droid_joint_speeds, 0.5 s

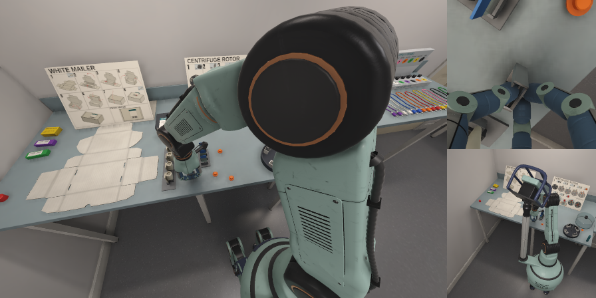R joints -32 17 113 -7 42 -142, 354 232 924, 0 0 -100, -100 1 0, 5, tips 0 -12 147, 8 6 147, -9 6 147. Torso joints 238. Base. Head -17 53. Camera 45 188 1477, 57 -18 -80, -29 -96 0

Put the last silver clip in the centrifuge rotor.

[0.00, 0.00, 0.00, 0.00, 0.00, 0.00, 1.00, 0.000, 0.024, -0.010, -0.028, -0.016, -0.016, 0.021, -0.013, -0.015, 0.000, 0.000, 0.000, 0.000, 0.00, 0.00]
